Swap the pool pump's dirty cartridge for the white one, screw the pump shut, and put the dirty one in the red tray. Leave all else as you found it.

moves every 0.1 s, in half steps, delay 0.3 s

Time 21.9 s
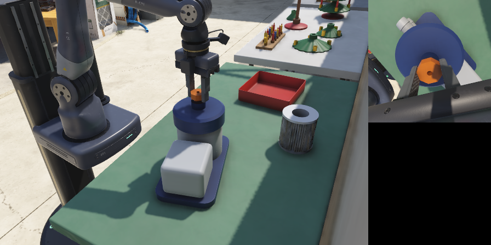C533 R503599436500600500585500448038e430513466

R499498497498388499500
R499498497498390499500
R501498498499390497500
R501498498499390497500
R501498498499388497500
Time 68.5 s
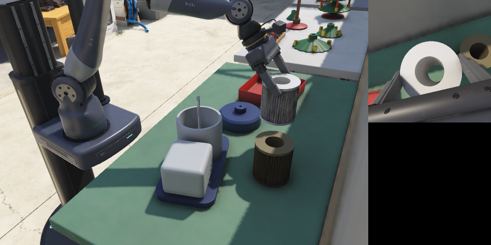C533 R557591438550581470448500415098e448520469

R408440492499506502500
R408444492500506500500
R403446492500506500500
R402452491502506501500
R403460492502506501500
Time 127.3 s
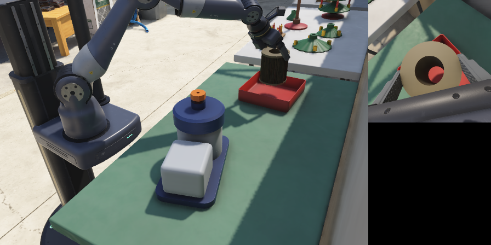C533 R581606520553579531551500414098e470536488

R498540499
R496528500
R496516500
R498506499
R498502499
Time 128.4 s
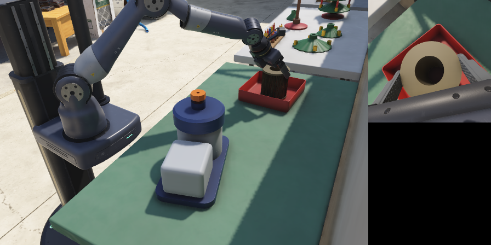C533 R582622520553579531551500414098e475542488

hold
hold
R496476500
R495454497
R483436489
R465428480
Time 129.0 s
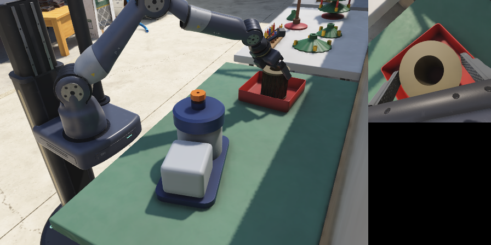C533 R582622520553579531550500414110e475541488

R447432471
R437446464
R439460465
R449472468
R462482477
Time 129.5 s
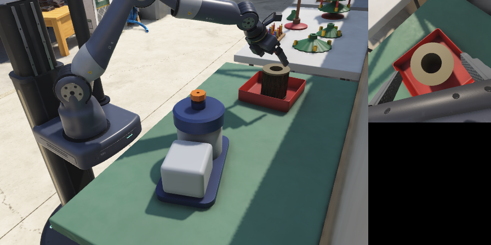C533 R574605515554579531550500414110e462529484

R474490485
R486496493
R495498497
hold
hold
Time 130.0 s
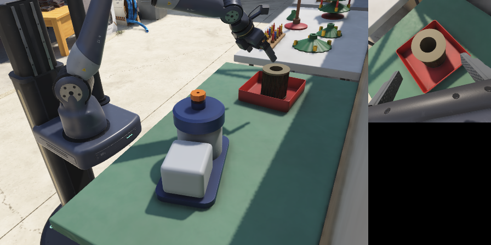C533 R563600509553579531550500414110e454523481

hold
hold
hold
hold
hold
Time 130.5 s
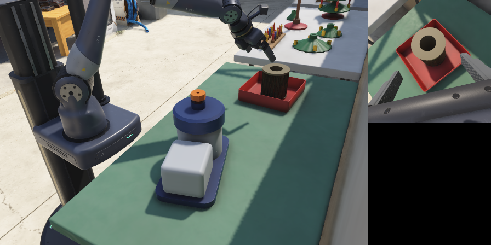C533 R563600509553579531550500414110e454523481

hold
hold
hold
hold
hold
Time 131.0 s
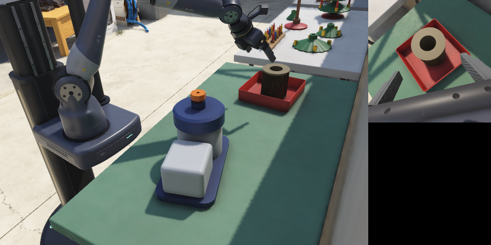C533 R563600509553579531550500414110e454523481

done
